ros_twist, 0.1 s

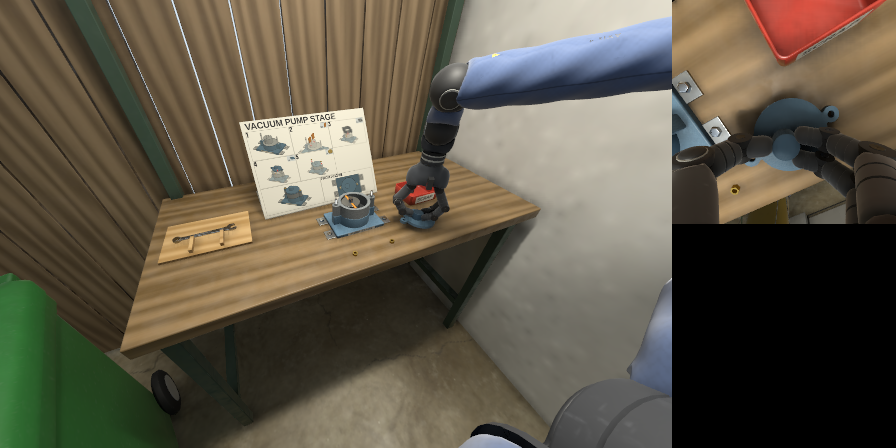R 653 -398 29, 0 1 -100, -38 -93 -1, 21, tips 0 -23 158, 15 21 160, -15 20 160. Base. Head -13 39. Camera 139 -26 474, 76 -17 -63, -22 -98 0

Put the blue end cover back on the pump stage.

twist: {linear: {x: 0.001, y: 0.003, z: 0.203}, angular: {x: 0.00, y: 0.00, z: 0.00}}
gripper: {position: 0.006}
thumb: {thumb_x: 0.000, thumb_y: 0.009, thumb_z: 0.002}
index: {index_x: 0.000, index_y: -0.011, index_z: -0.001}
middle: {middle_x: 0.000, middle_y: 0.000, middle_z: 0.000}
cmd_vel: {linear: {x: 0.000, y: 0.000}, angular: {z: 0.00}}
head: {pan: 0.00, tilt: 0.00}
